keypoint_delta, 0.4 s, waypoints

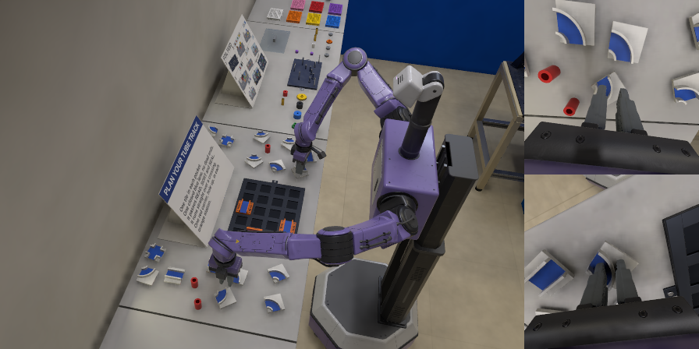R 204 1397 1353, 0 100 0, -40 0 -91, 18. L -76 1338 783, 1 100 0, 95 -1 -30, 19. Base. Camera 1425, 2 73 69, 100 -3 0

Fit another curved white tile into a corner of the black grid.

R500492500493500483508500516 L499502497 B500500500
